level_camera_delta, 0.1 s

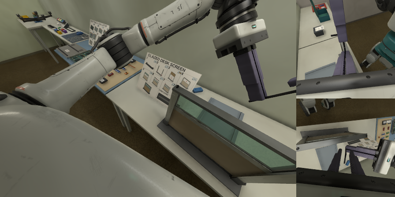R 292 128 129, -27 89 36, -47 -45 76, 27. L 269 180 164, 38 67 -64, -84 -4 -54, 4. Base. Head 28 50. Camera 584, 0 77 64, 100 0 0

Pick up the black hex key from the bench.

R498508504500500500500 L500500500500500500496 B500500500 E500500
